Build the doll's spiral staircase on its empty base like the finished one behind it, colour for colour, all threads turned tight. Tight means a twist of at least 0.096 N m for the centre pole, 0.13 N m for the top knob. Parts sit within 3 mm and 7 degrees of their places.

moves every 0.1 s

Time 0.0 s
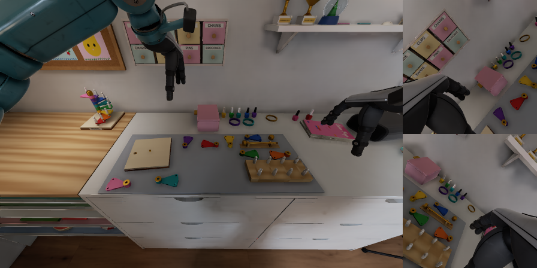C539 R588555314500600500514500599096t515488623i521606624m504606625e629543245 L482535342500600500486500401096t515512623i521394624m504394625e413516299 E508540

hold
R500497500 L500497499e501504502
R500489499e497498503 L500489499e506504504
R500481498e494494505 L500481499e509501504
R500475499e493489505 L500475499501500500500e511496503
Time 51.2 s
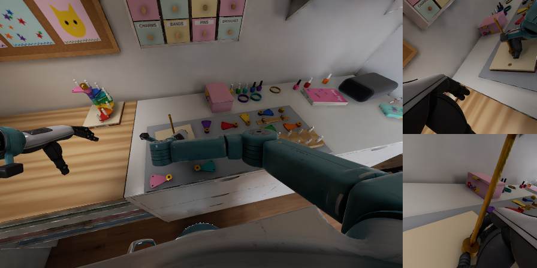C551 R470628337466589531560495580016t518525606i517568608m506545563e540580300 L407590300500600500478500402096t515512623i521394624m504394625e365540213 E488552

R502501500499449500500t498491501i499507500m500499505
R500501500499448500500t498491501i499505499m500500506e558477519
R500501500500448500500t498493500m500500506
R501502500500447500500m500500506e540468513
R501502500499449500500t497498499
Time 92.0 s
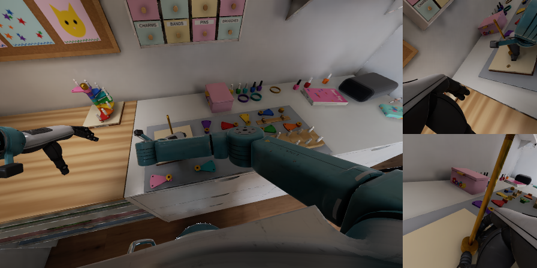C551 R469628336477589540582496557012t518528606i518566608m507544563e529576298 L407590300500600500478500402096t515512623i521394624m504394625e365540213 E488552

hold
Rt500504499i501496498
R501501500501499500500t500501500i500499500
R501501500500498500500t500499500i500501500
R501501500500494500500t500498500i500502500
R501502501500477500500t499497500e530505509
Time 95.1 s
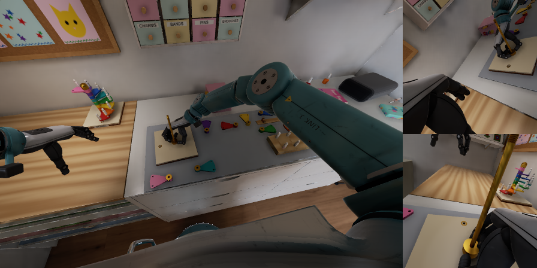C551 R469628334486589457403495522015t517525606i518567608m506544573e541545314 L407590300500600500478500402096t515512623i521394624m504394625e365540214 E488552

R501503499499501500500t500504500
R501503499499502500500t500504500
Rt500499500e506503501
R501503499500504500500t500501499i500497499m500500501
R501503499500508500500t500504498i501494498m500500498
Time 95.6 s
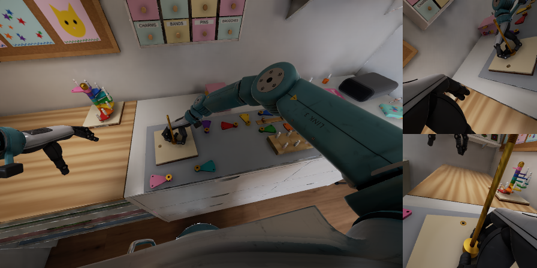C551 R469627334484589457403495526014t517527607i517568607m506544572e544545315 L407590300500600500478500402096t515512623i521394624m504394625e365540213 E488552

R501503499500522500500t500506498i501493498m500500497
R501503499499536500500m500500497
R502502498499543500500t501506498i501494498m500500497
R501502498500544500500m500500497
R501502498500544500500t501505499m500500497e520521498
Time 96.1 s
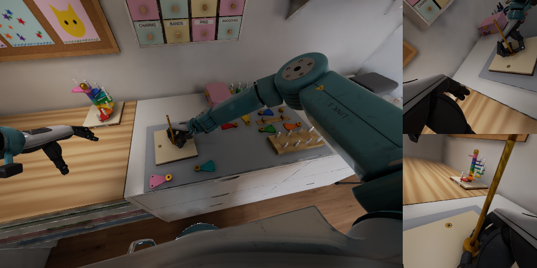C551 R468628335465589471429495571011t517529605i518567607m506544569e557542317 L407590300500600500478500402096t515512623i521394624m504394625e365540213 E488552

R502502498499544500500m500500497
R501502498500544500500e493527496
R501502498500544500500i501493497m500500497
R500502498500544501500e476539489
R500502498500545500500e472547483
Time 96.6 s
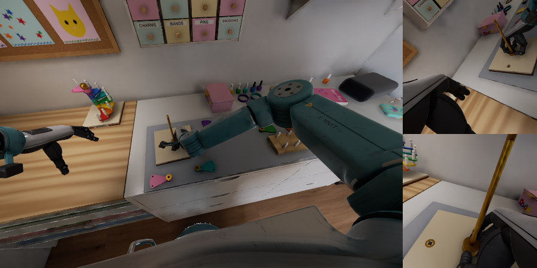C551 R468628335454589508508496600011t518529605i518567607m506544564e554557314 L407590300500600500478500402096t515512623i521394624m504394625e365540213 E488552

R501502498500545500500
R501502498500545500500
R500501499501545500500e452529472
R500501498501542499500e454531466
R501502498501527499500
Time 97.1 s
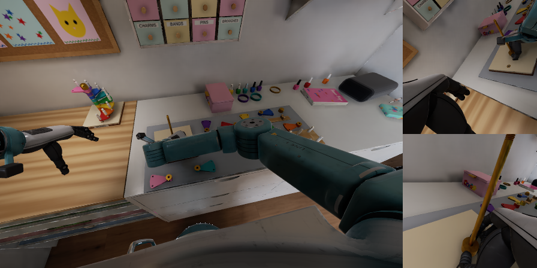C551 R468628336473589537577496564011t518529606i518566607m506544563e532575301 L407590300500600500478500402096t515512623i521394624m504394625e365540213 E488552

hold
R501502500501503500500
R501502500
hold
R501502500500500499500t500504499i501495498m500501499
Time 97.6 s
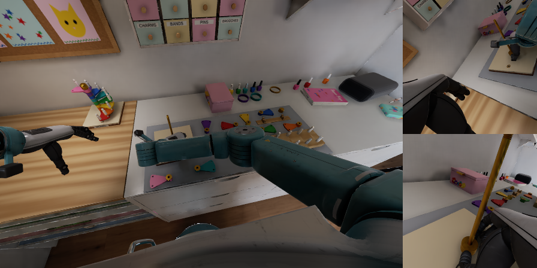C551 R469628336477589540582496557011t518529605i518566607m506544563e529576299 L407590300500600500478500402096t515512623i521394624m504394625e365540213 E488552

R501501500t500501500i500498499m500501500
Rt500499500i500501500m500499500
Rm500499501
R501501500501499500500t499497500i500502500
Rt499497501i500503500
R500501500500499500500t498493501i499506500m500500501
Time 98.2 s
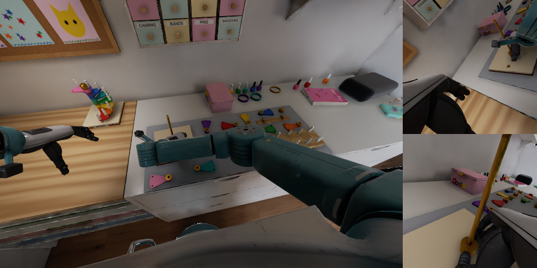C551 R469628336477589540582496557015t519526605i518569608m506544564e530576299 L407590300500600500478500402096t515512623i521394624m504394625e365540213 E488552

R499501500500498500500t497490502i499506500m500500506
R499501500500497500500t496489502m500499507
R500501500500494500500t496491501m500499507
R500502500500489499500m500500505
R500503500500474499500t497495500e532506508
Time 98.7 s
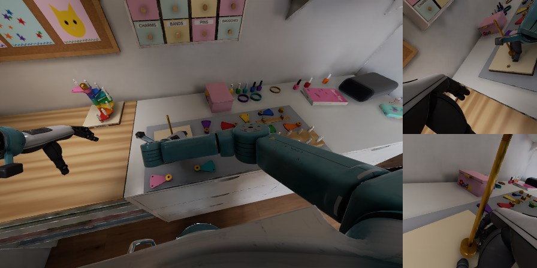C551 R469627336471589536573496568027t518517607i517574608m506543573e533576301 L407590300500600500478500402096t515512623i521394624m504394625e365540213 E488552

R500503500500459500500m500501502
R501503500500451500500t497497499
R501504501500449499500t497498499e556479518
R501504501500448499500t497499499e550473516
R501504500500448499500t497500499e540468514
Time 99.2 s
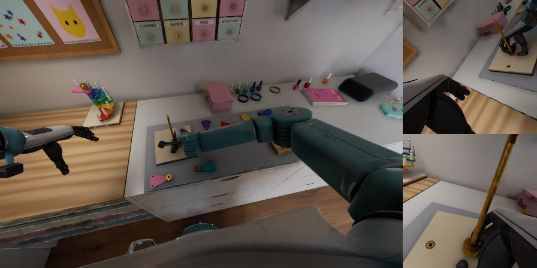C551 R468628335454589501493496600028t518516607i517574608m507543573e560569309 L406590300500600500478500402096t515512623i521394624m504394625e365540214 E488552

R502505500500449500500t497501499m500500502e524461514
R501505500500451500500e503451516
R500505500500457500500t497501499m499500503e480445515
R499504501500463501500
R499503502500466501500m499501504e446457502
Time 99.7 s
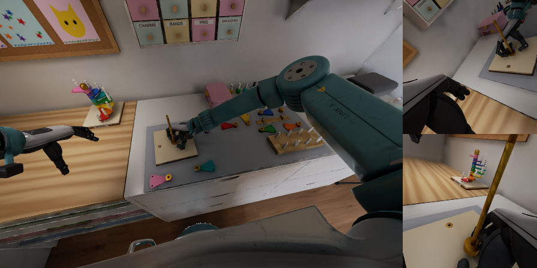C551 R468628334466589468425495566026t517518606i517574608m506543572e557543317 L406590300500600500478500402096t515512623i521394624m504394625e365540214 E488552

R498502502501464501500t498501499e449483496
R498502501500460500500m500501504e459512493
R499503499499465499500e471527493
R501504498500481498500t500500499
R501503498500494499500m500501504
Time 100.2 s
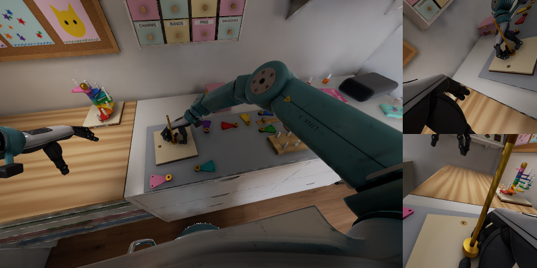C551 R469627334486589457402495521025t515519606i517574608m506543574e540544314 L407590300500600500478500402096t515512623i521394624m504394625e365540213 E488552

hold
Rt500499501
Rt501503501i500495500m500500501
hold
R499503498499501500500t501504500i500495500
Ri501495500m500500501e505504500
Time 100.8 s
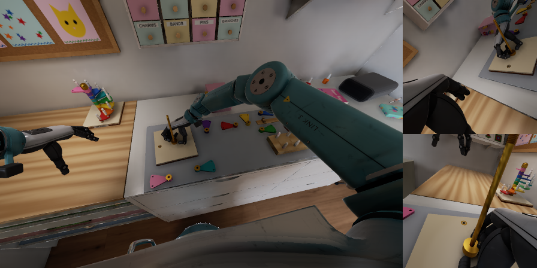C551 R469627334486589456402495521020t516522606i517570608m506544573e540544314 L407590300500600500478500402096t515512623i521394624m504394625e365540213 E488552

R500503498500501500500i501495500
Rt500503500i500498500
Rt501503500i500501500e503503500
R501503498499501499500t501504500
R501503498499503500500t501504500
